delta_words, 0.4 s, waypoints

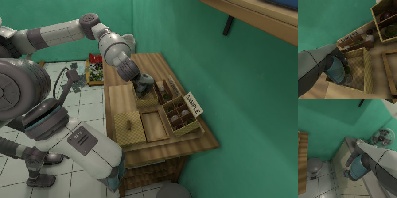R -79 375 152, 0 100 0, 89 0 -46, 4, tips 21 40 153, 24 76 154, 9 54 93. L 4 605 719, -10 98 16, -72 4 -69, 24, tips 21 -27 153, 22 -89 155, 9 -54 93. Base. Camera 649, 4 67 74, 100 -6 0

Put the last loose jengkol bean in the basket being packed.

R down 1t500500500i500500500m500500500 L right 5 near 8 tipaway 1 cw 3 tipright 2 open 1t500500501i500500500m500500500
